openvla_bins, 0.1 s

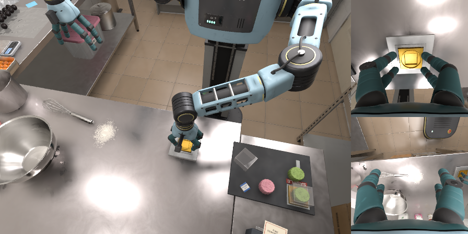R -323 -258 666, 7 52 85, 95 24 -23, 112, tips 19 -66 131, 19 66 131, -19 66 131, -19 -66 131. L 38 91 736, 6 53 85, -95 -22 21, 48, tips 19 31 131, 19 -33 131, -19 -32 131, -19 33 131. Base. Camera 1574, -7 -53 -85

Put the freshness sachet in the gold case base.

128 128 128 128 128 128 255 128 128 128 128 128 128 128 128 128 128 128 128 139 134 117 129 134 138 81 128 129 128 128 127 128 128 126 128 128 129 128 128 128 128
